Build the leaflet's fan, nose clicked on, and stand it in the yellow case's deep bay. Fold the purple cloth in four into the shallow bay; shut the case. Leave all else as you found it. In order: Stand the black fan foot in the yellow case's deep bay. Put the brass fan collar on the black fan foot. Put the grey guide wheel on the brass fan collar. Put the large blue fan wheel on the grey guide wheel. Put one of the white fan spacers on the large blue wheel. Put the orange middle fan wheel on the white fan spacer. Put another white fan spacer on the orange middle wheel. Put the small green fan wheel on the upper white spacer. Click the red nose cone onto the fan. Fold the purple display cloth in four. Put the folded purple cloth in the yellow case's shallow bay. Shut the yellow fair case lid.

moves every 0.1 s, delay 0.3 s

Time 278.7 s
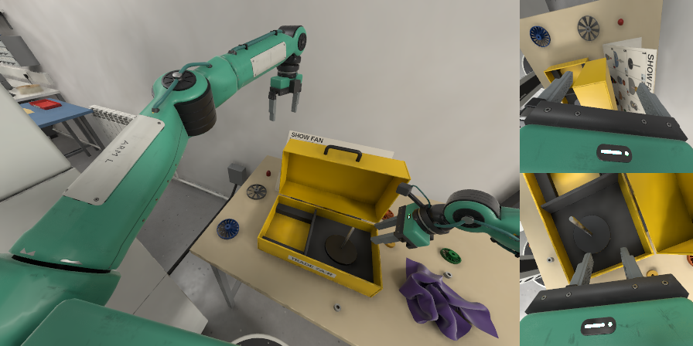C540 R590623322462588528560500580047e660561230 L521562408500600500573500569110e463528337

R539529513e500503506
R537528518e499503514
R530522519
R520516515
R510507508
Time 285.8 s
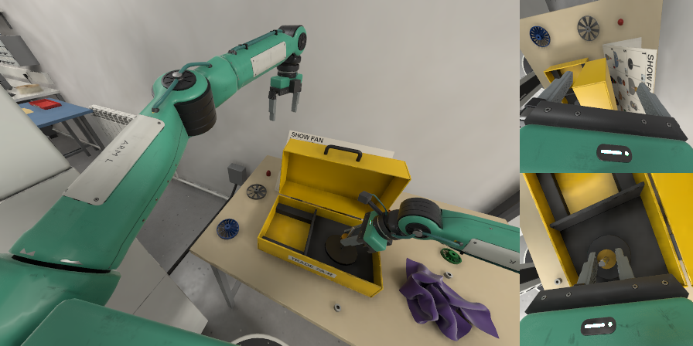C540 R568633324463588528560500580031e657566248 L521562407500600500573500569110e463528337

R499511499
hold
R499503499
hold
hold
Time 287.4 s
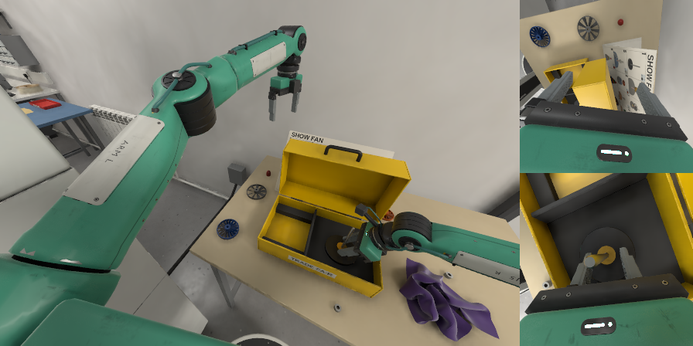C540 R570641322462588528560500580051e657568246 L521562407500600500573500569110e463528336

R459482529500508500500
R458485528500509500509
R457488527500510500500
R457491527501511500508e466497550
R456495527501511500500
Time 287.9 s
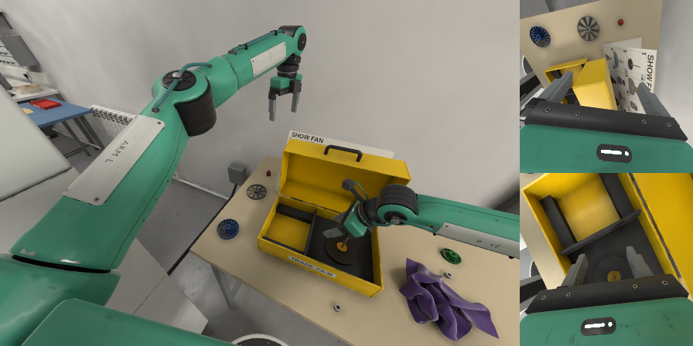C540 R556626333465588532568501573067e651564263 L521562408500600500573500569110e463528336

R455498526501512500508
R455502526500513500500
R456504526500514500508
R457506526501515500500e451505536
R458509526501516500507
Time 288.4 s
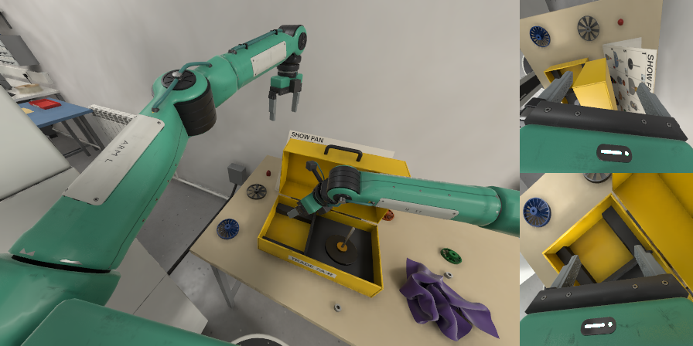C540 R532622349473588538582501558092e632563290 L521562407500600500573500569110e464528336

R459511528501517500500
R462514529500518500503
R466516532500519500500
R471518536501520500500
R478520539501521500500
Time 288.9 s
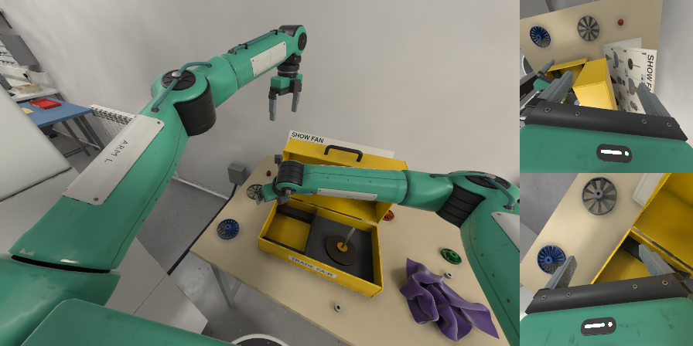C540 R509627364485588544595500531107e604567309 L521562407500600500573500569110e463528336

R485520542500522500500
R493520545500523500500
R500519544501523500500
R504516536501519500500
R506510527501514500500
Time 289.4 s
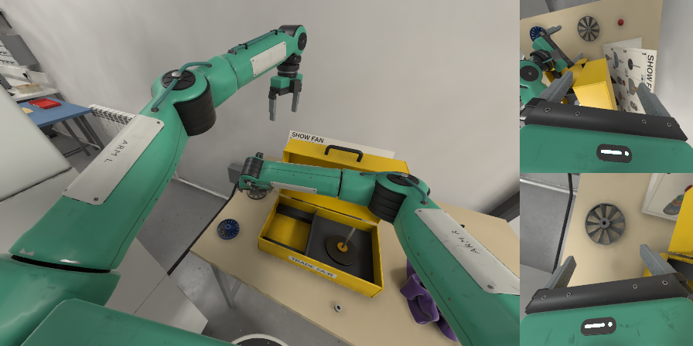C540 R495637385503589546600500493110e575575317 L521562407500600500573500569110e464528336

R505505514501508500500
R504501504
hold
hold
hold
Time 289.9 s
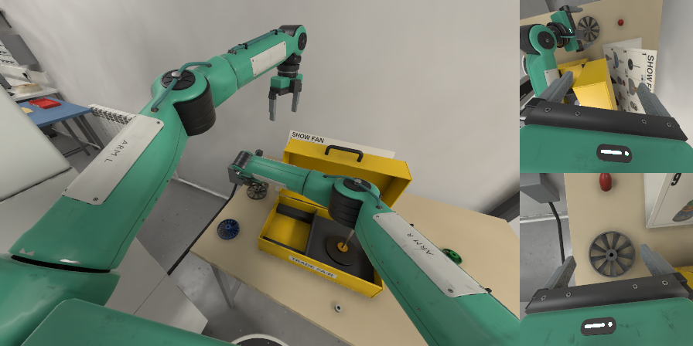C540 R495645402517589543593500462110e555579317 L521562407500600500573500569110e464528336

hold
hold
R502499498
hold
hold
R501498499
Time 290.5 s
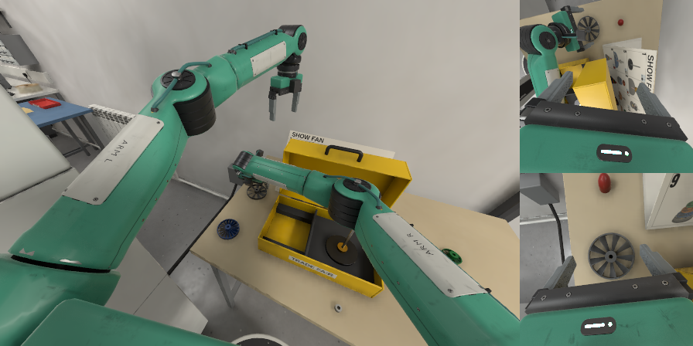C540 R496645402517588544593500462110e555580317 L521562407500600500573500569110e464528336

hold
R502504499
R503513499
R503519498
R502522498
R502519498500500499500
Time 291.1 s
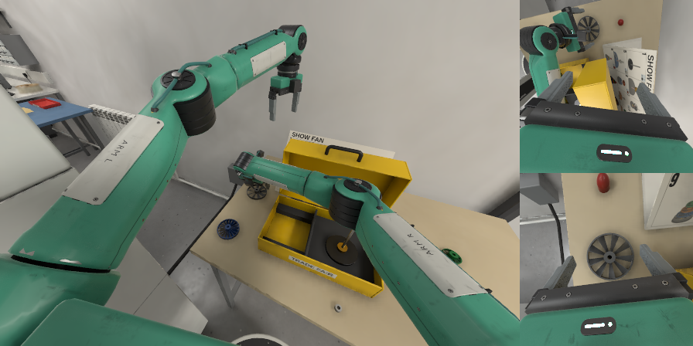C540 R496647402518588544593500462110e556580317 L521562407500600500573500569110e464528336

R501514498
R500507498500500500500
R500502499
hold
hold
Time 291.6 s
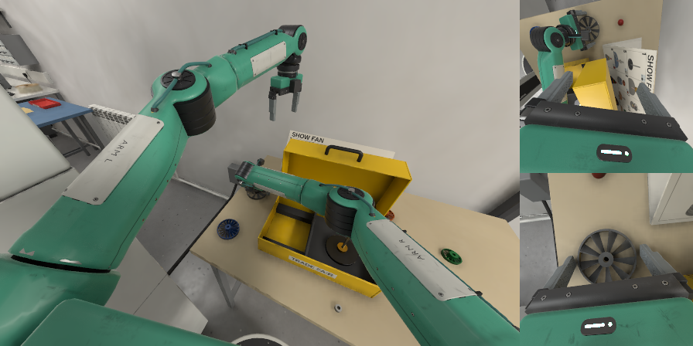C540 R497657402518588543593499462110e554585316 L521562407500600500573500569110e464528336

R501500499500500500460
R501500499500500500460
R501500499500500500460
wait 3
R500500499500500500460
R500500499500500500490
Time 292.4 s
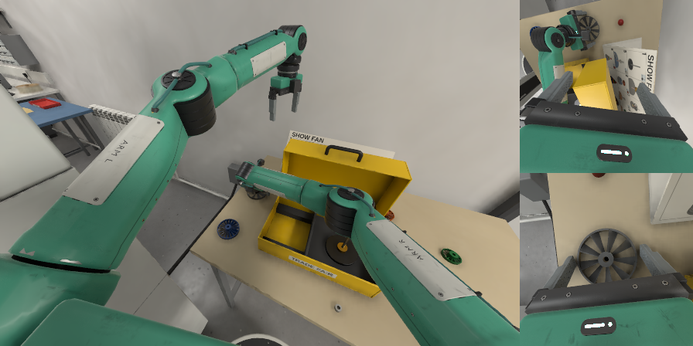C540 R497657402518588543593500462110e554586316 L521562407500600500573500569110e464528336

R500500499500500500490
R500500499500500500490
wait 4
R500487499
R500473496500499500500
R501465484500497500500
R502465471500494500500
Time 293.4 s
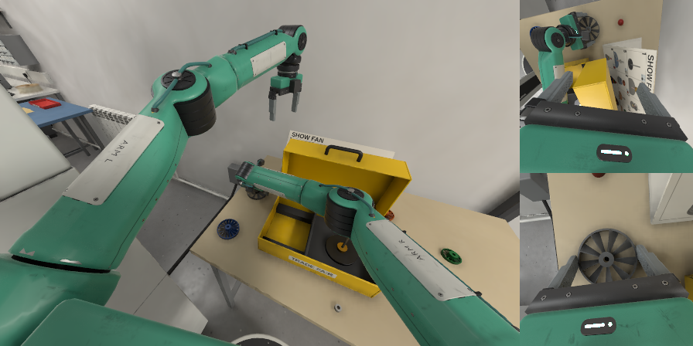C540 R497656402518588543593500462099e553586316 L521562407500600500573500569110e464528336

R504467462500491500500
R506470458500489500500
R510472456499489500500e540483498
R515472457499489500500
R520472459499488500500
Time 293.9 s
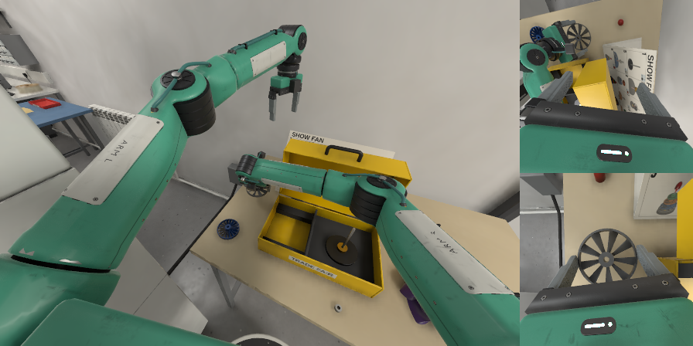C540 R498639389513588546596500473099e568577318 L521562407500600500573500569110e464528336

R525474461499487499500
R528476464500487499500
R531478465500487500500
R534479467499487500500
R536481468499487500500e550487474
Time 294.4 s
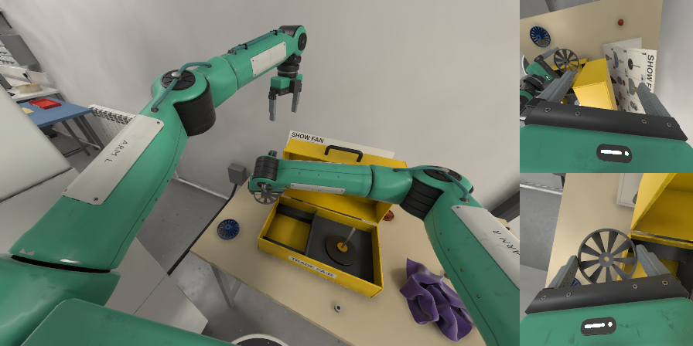C540 R508625367502588547600500496099e592568314 L521562407500600500573500569110e463528336

R538483469499486499500
R539485469499486499500
R540486470500486500500
R541487470500485500500
R541489471499485500500e545494451 Le506503498
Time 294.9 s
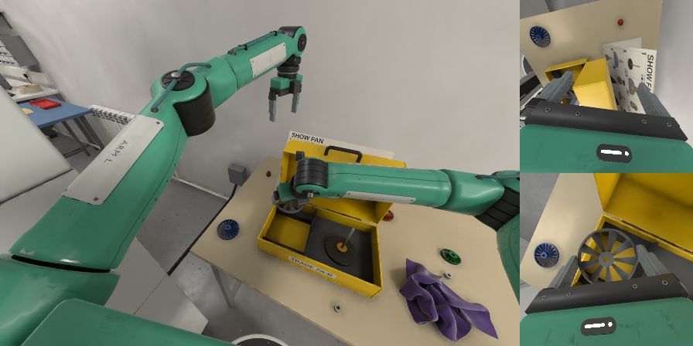C540 R527615350491588546598500521099e619562301 L521563407500600500573500569110e463528337

R541491471499485500500e541494447
R542493471499484500500e537499443
R542494472500484499500e534501440
R542496472500484499500e529501438
R542498471499484500500e524501436
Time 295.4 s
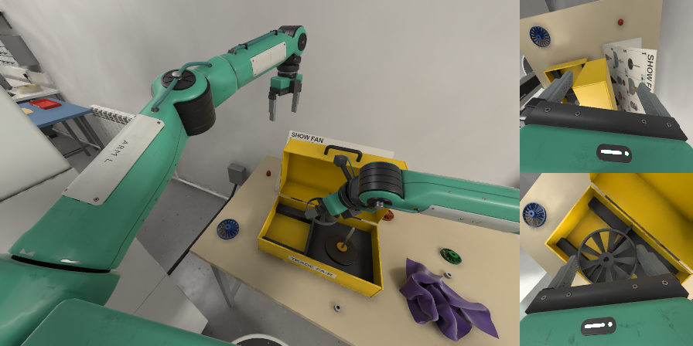C540 R549608334478588541588500547099e644558276 L521562407500600500573500569110e463527336

R542502472499484500500
R540505473500484500500
R533505478500486500500
R524504485500489499500
R511503492499494499500
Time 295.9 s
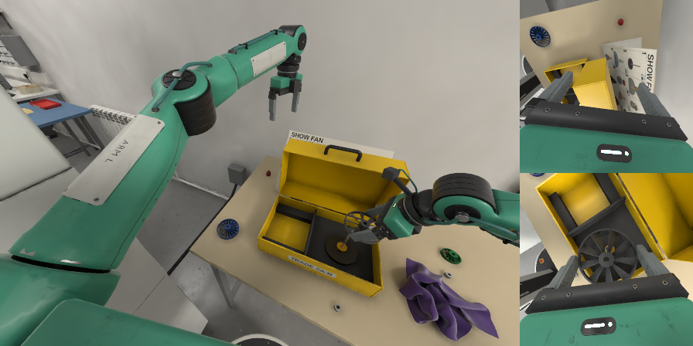C540 R573608319466588533570500572099e658558241 L521562407500600500573500569110e463528337

hold
hold
hold
hold
R500499499
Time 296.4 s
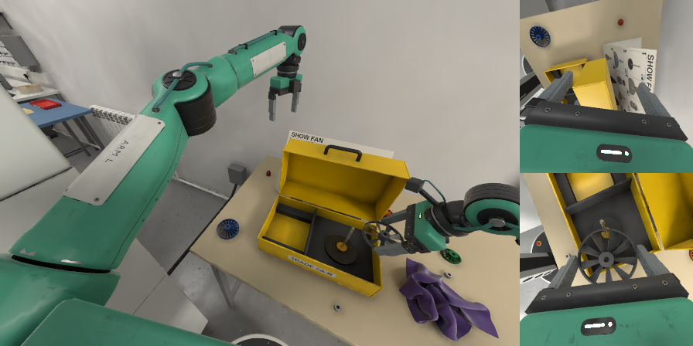C540 R582610314463589528560500580099e660560226 L521562408500600500573500569110e463528337

R495499503
R485500509
R477501515
R475502517
R477503515e495499532
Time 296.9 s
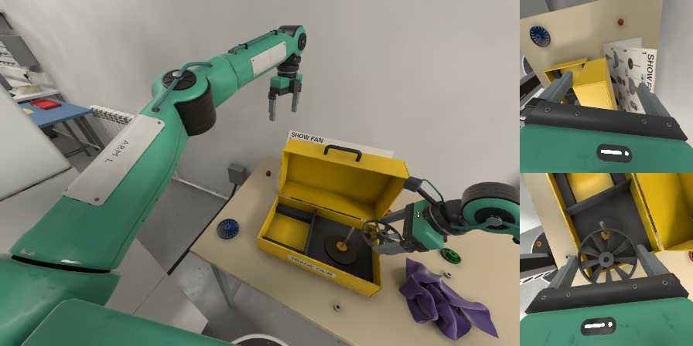C540 R581610315463589528560500580099e660560227 L521562408500600500573500569110e463528337

R481504512
R486504508501500500500
R492506503
R496508500
R498508499
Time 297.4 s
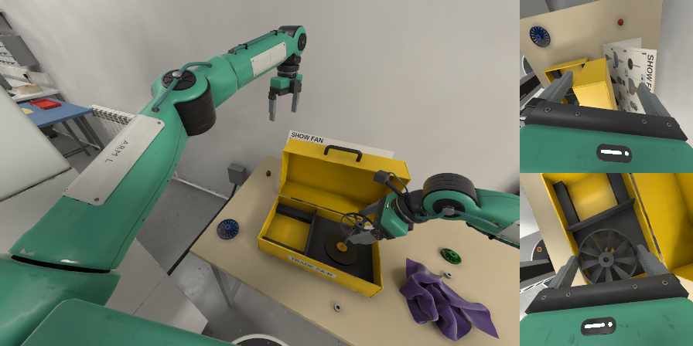C540 R569612323463589527560500580099e658560243 L521562407500600500573500569110e463528337

R499506499
hold
R499500499
hold
hold
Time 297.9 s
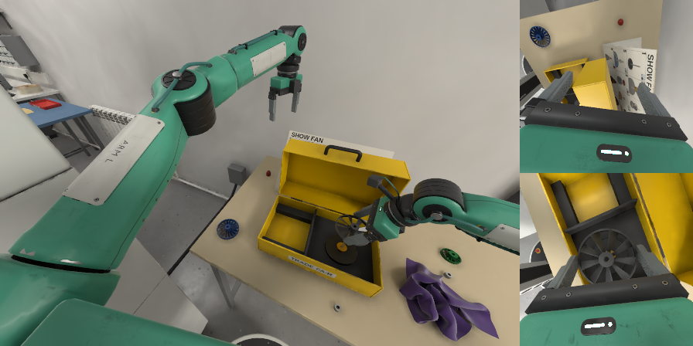C540 R568616324463588528560500580099e657562246 L521562407500600500573500569110e463528337

hold
hold
R498499499
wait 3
R498512500
R498526500
R499536500
R499539500e497512506
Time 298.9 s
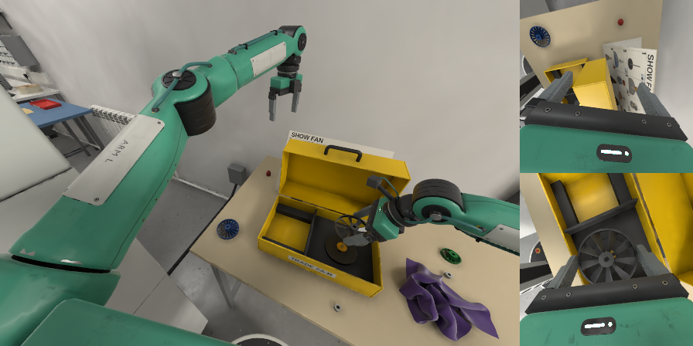C540 R568617324463588528560500580099e657562246 L521562407500600500573500569110e463528337

R499537500
R499532500
R499524500
R499514499
R499505499
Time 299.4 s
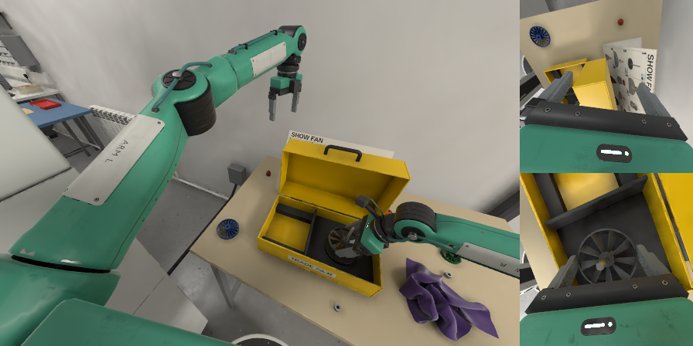C540 R568637324463589528560500580099e656568248 L521562408500600500573500569110e463528337

R499502499
hold
hold
R499502499500500500511
hold
hold
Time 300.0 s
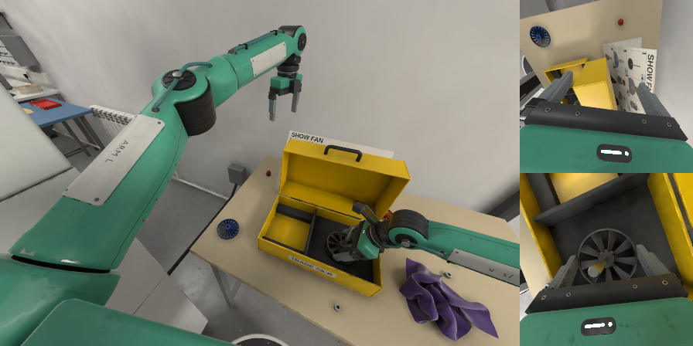C540 R568642324463588528560500580099e656571249 L521562408500600500573500569110e463528337

hold
R501491497
R506479494
R501470494500495500500
R486467499500486500500
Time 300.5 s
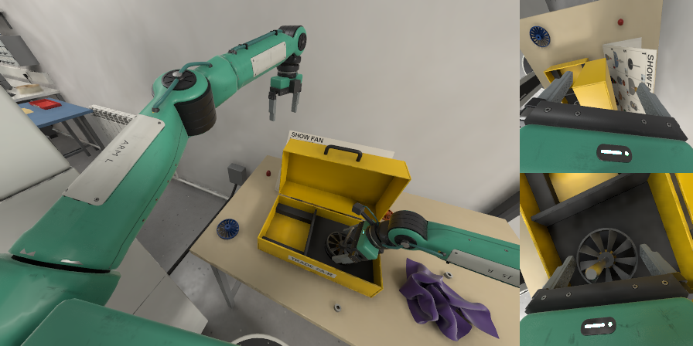C540 R568643324462588528560500580110e656571248 L521562407500600500573500569110e463528336

R469470506500478500500e490491533
R457478512500473500500e482493550
R450484514500471499500
R449488513500472500500
R449491512500473500500
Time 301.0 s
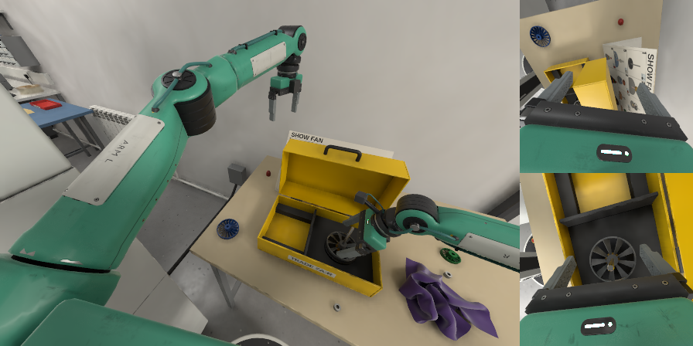C540 R563629324458588521544500590110e655567252 L521562408500600500573500569110e463528337

R449493512500473500500
R448494513500474500500e456502553
R448496512500475500500e454502548
R449498512500476500500e449504545
R449499512500477500500
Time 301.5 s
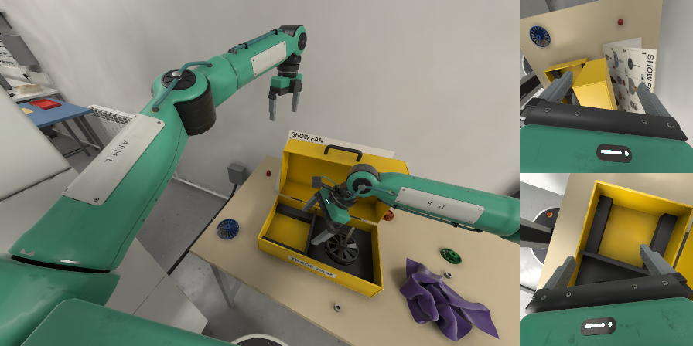C540 R536623332453588496491500600110e638567282 L521562407500600500573500569110e463527336

R449500512501478500500
R450503512501478500500
R451506512500479500500
R451509511500480500500
R452514510501481500500
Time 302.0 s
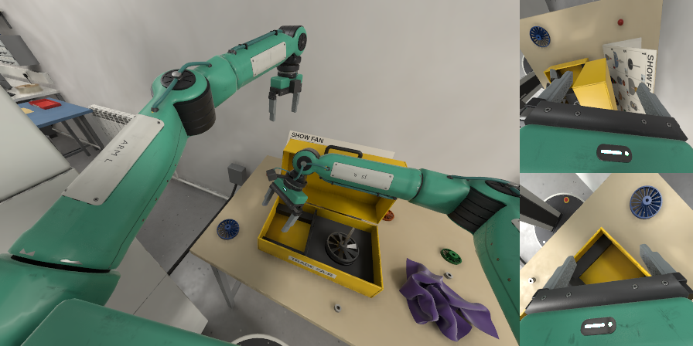C540 R508622339460588475448500585110e611568306 L521562407500600500573500569110e463527336

R454519510501482500500
R457526508500483500500
R462532506501484500500
R469533503501486501500
R479528501501489500500
